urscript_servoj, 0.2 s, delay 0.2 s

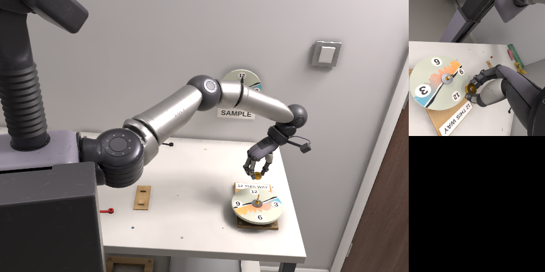R joints 111 45 -66 58 -131 104 -7, 232 -561 118, 0 0 -100, -9 100 0, 19, tips 12 23 104, 20 54 106, 5 54 105, -8 36 47. Torso joints 784. Base. Camera -613 -147 830, 81 -23 -54, -24 -97 6
servoj([1.9431, 0.7891, -1.1565, 1.0046, -2.2802, 1.8199, -0.1245])
rq_move(195)
set_thumb([0.012, 0.023, 0.104])
set_index([0.020, 0.054, 0.106])
set_middle([0.005, 0.054, 0.105])
set_ring([-0.008, 0.036, 0.047])
set_torso([0.784])
set_base([0.000, 0.000, 0.0000])

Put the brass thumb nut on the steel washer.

servoj([1.9662, 0.7032, -1.1945, 1.1801, -2.4796, 1.6974, -0.5286])
rq_move(241)
set_thumb([0.013, 0.034, 0.101])
set_index([0.019, 0.047, 0.104])
set_middle([0.005, 0.049, 0.103])
set_base([0.000, 0.000, -0.0001])
